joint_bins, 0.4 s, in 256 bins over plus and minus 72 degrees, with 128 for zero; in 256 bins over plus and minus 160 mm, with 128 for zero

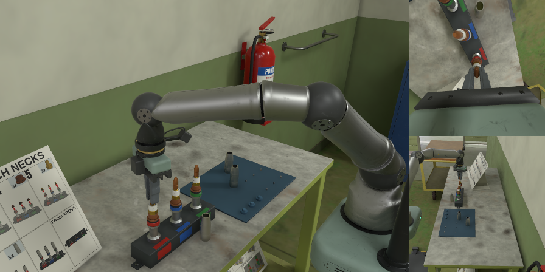R joints -77 48 -53 68 37 80 138, 439 478 995, 0 0 -100, -95 33 0, 12. Torso joints 461. Base. Camera -137 1035 1525, 55 -72 -42, -79 -61 2

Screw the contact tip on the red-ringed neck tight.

128 128 128 128 128 128 128 62 128 128 128 128
